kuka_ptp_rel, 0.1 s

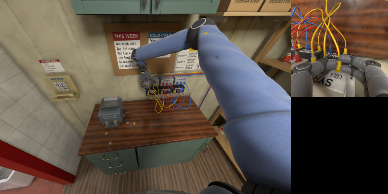R joints 108 12 -127 73 -72 12 60, 953 -156 1152, 12 -26 -96, 5 96 -26, 4, tips 0 -16 159, 15 8 160, -15 13 160. Torso joints 901. Base. Camera 139 -15 1725, 75 -10 -65, -13 -99 0

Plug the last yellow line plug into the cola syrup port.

PTP_REL {A1 -0.09, A2 -0.11, A3 -0.04, A4 -0.33, A5 0.01, A6 0.09, A7 -0.19}
GRIP(0.0)
